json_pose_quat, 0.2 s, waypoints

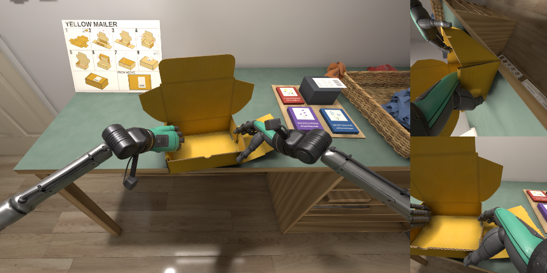R 504 -107 880, 10 63 -77, 99 -7 8, 96, tips 15 -11 123, 21 95 127, 4 105 125, -13 106 122, -28 102 103. L 531 131 850, 68 23 -69, -15 97 18, 13, tips 14 -44 124, 21 -72 125, 4 -71 124, -13 -69 121, -27 -71 109. Base. Head 0 41. Camera 123 -1 1319, 68 0 -73, 0 -100 0
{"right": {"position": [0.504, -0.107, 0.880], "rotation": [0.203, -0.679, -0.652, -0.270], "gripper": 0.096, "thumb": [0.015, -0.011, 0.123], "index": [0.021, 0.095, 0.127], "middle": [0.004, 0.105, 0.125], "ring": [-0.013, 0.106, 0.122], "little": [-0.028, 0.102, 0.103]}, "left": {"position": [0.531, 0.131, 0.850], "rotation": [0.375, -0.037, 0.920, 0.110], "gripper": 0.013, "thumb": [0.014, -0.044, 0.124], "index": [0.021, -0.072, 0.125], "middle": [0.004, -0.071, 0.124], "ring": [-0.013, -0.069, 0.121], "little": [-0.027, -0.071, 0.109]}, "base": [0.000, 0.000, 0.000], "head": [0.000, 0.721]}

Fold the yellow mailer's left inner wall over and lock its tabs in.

{"right": {"position": [0.507, -0.108, 0.875], "rotation": [0.209, -0.680, -0.651, -0.266], "gripper": 0.094, "index": [0.007, 0.097, 0.124], "middle": [0.020, 0.100, 0.125], "little": [-0.028, 0.104, 0.102]}, "left": {"position": [0.533, 0.138, 0.827], "rotation": [0.397, -0.028, 0.910, 0.116], "gripper": 0.000, "thumb": [0.015, -0.051, 0.122], "index": [0.021, -0.070, 0.124], "middle": [0.004, -0.071, 0.125], "little": [-0.028, -0.072, 0.109]}}
